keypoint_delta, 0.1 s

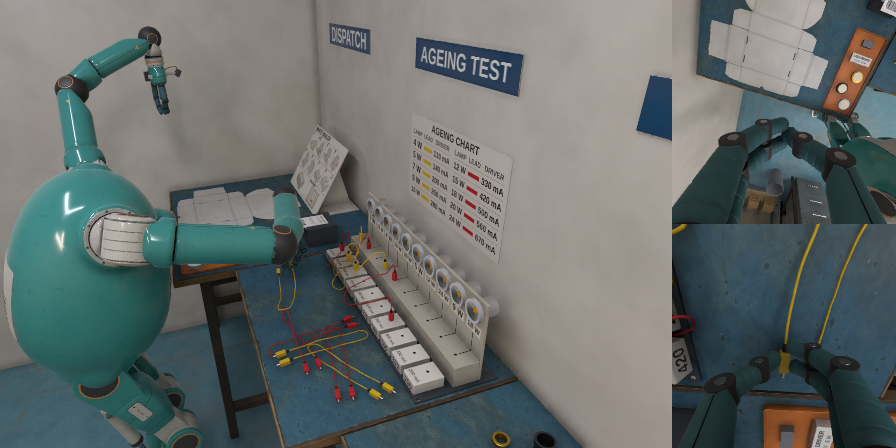R -172 782 1280, 0 100 5, -90 2 -43, 6, tips 0 -12 145, 12 11 147, -12 12 146. L -617 357 1641, 0 100 0, 54 0 -84, 0, tips 0 6 145, 12 -3 146, -12 -3 146. Base. Camera 824, -2 45 89, 100 3 0

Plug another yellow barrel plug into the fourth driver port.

R498487485511497510524500512t500507497i500494498m500494498 L500500500503500496498500503t500498499i500501499m500501499 B500500500
